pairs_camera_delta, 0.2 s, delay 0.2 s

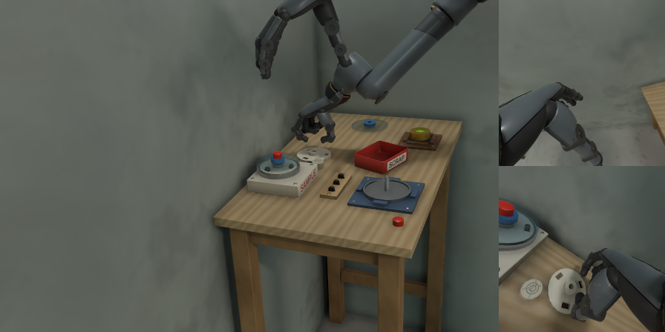R 173 -64 1525, 9 91 41, -84 -15 52, 19, tips 17 22 108, 26 70 109, 6 44 75, -13 40 67. L 83 -155 865, 9 91 40, 100 -8 -3, 96, tips 17 13 122, 29 -106 123, 6 -107 125, -18 -107 121. Base. Camera 612, -9 -91 -41

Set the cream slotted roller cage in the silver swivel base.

R: position x=-7 y=+2 z=-5 rotation rx=+0.0 ry=-0.1 rz=+0.0 grip=-1 thumb thumb_x=+0 thumb_y=+0 thumb_z=+0 index index_x=+0 index_y=+0 index_z=+0 middle middle_x=+0 middle_y=+0 middle_z=+0 ring ring_x=+0 ring_y=+0 ring_z=+0 | L: position x=+0 y=+0 z=+0 | base forward=+0 left=+0 turn_left=+0.0
